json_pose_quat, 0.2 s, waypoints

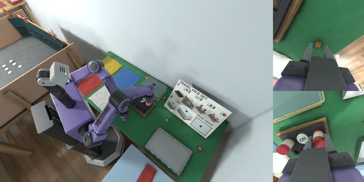R 565 -154 78, 0 -1 -100, 16 -99 1, 39. L 327 -136 45, -1 0 -100, -67 -74 0, 40. Base. Camera 198 -580 1146, 28 46 -84, 82 -57 -4
{"right": {"position": [0.565, -0.154, 0.078], "rotation": [0.003, 0.997, 0.080, 0.000], "gripper": 0.039}, "left": {"position": [0.327, -0.136, 0.045], "rotation": [0.001, -0.934, 0.358, 0.004], "gripper": 0.040}, "base": [0.000, 0.000, 0.000]}

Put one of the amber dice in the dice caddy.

{"right": {"position": [0.566, -0.154, 0.075], "gripper": 0.034}, "left": {"position": [0.327, -0.135, 0.038], "rotation": [0.001, -0.933, 0.360, 0.004], "gripper": 0.037}}
